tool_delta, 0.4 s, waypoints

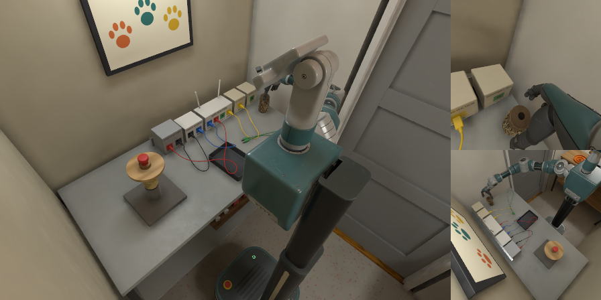R 255 832 1253, -20 98 4, 27 2 96, 90, tips 15 -6 124, 24 99 125, 7 100 125, -10 40 66, -21 39 59. Base. Camera 961, 2 73 69, 100 -2 0

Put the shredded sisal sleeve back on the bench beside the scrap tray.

R491503539499499500500t500500500i500500500m500500500r500500500l501500499 B500500500
